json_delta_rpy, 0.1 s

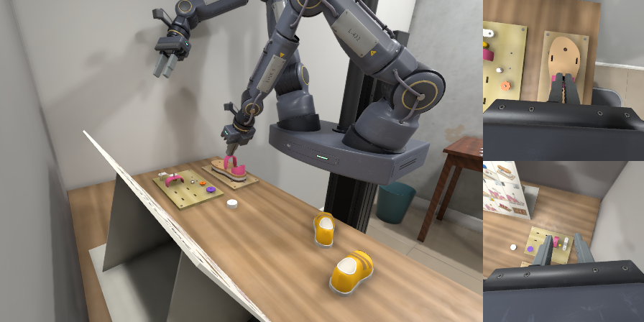R 499 -354 1155, 54 21 -82, 36 -93 0, 35. L 306 -248 882, 3 -50 -87, -100 -6 -1, 3. Base. Camera 767 447 1173, -55 -75 -37, -81 59 2

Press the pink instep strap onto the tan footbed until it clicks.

{"left": {"position": {"x": -0.8, "y": -0.3, "z": -2.4}, "grip": 0.00}}
